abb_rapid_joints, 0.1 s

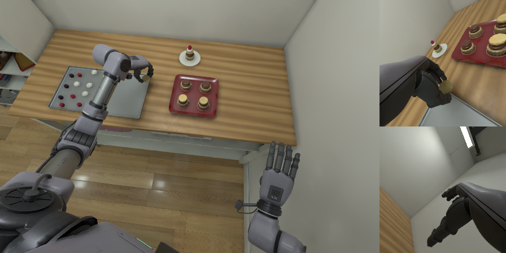R joints -29 20 141 162 12 -162, 416 -173 1003, 90 -3 -43, 42 30 86, 96, tips 15 -12 123, 26 105 124, 5 106 125, -16 106 122, -40 102 103. L joints 19 36 93 44 -75 -12, 558 450 891, 0 0 -100, -97 26 0, 33, tips 15 -21 124, 22 -69 125, 5 -69 125, -12 -41 60, -27 -38 55. Torso joints 437. Base. Camera 210 26 1524, 32 17 -93, 46 -89 0
T_ROB_R: MoveAbsJ [-29.1,19.8,141.0,162.1,11.9,-162.2], vmax, fine, tool0;
T_ROB_R: g_MoveTo 96.0;
T_ROB_R: Set_thumb [15.0,-12.1,123.1];
T_ROB_R: Set_index [25.9,105.5,124.4];
T_ROB_R: Set_middle [5.0,106.4,125.3];
T_ROB_R: Set_ring [-16.1,106.2,121.7];
T_ROB_R: Set_little [-39.7,102.0,103.2];
T_ROB_L: MoveAbsJ [18.7,35.6,93.4,44.5,-75.2,-12.4], vmax, fine, tool0;
T_ROB_L: g_MoveTo 33.3;
T_ROB_L: Set_thumb [15.0,-21.0,123.9];
T_ROB_L: Set_index [22.5,-69.5,125.0];
T_ROB_L: Set_middle [5.0,-69.2,125.4];
T_ROB_L: Set_ring [-11.5,-40.9,60.0];
T_ROB_L: Set_little [-27.3,-38.4,54.6];
Set_torso [437.3];
Set_base [0.0,0.0,0.0];

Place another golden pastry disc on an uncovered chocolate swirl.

T_ROB_R: MoveAbsJ [-29.1,20.0,141.0,162.1,11.9,-161.9], vmax, fine, tool0;
T_ROB_R: Set_index [25.9,105.4,124.4];
T_ROB_R: Set_middle [5.0,106.3,125.3];
T_ROB_R: Set_ring [-16.1,106.2,121.8];
T_ROB_L: MoveAbsJ [23.1,25.1,92.8,33.5,-79.4,-11.6], vmax, fine, tool0;
T_ROB_L: g_MoveTo 18.4;
T_ROB_L: Set_thumb [15.8,-24.9,123.6];
T_ROB_L: Set_index [22.6,-67.9,124.9];
T_ROB_L: Set_middle [5.0,-67.6,125.1];
T_ROB_L: Set_ring [-11.4,-40.9,60.4];
T_ROB_L: Set_little [-27.3,-38.5,54.5];
